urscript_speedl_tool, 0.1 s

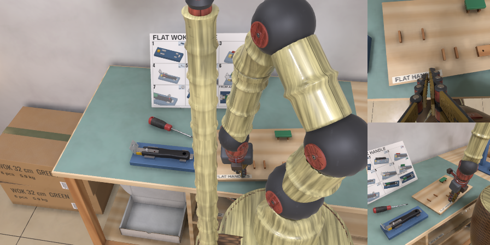R 126 1015 805, 14 93 33, 98 -9 -15, 3. Camera 1080, -4 70 72, 100 6 0

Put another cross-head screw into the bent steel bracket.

speedl(in_tool([0.029, -0.003, 0.010, -0.38, -0.29, 0.19]), a=5)
rq_move(254)
